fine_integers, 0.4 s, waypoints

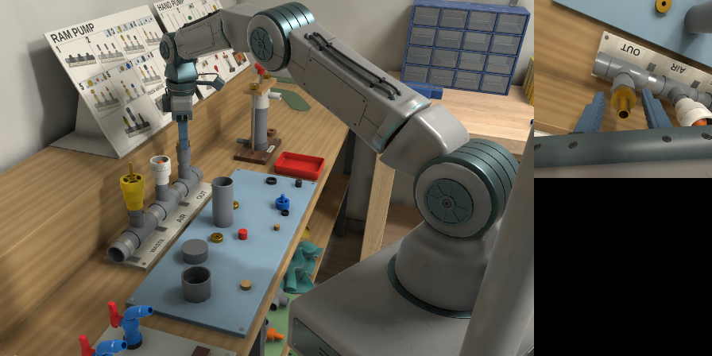R 755 37 939, 0 0 -100, -86 52 0, 46. Base. Camera -205 589 1433, 67 -57 -48, -64 -77 4
75501,3662,93858,-15410,27368,33,4607,0,0,0

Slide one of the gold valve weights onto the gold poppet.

75096,3868,98498,-20771,23566,31,4607,4,0,7
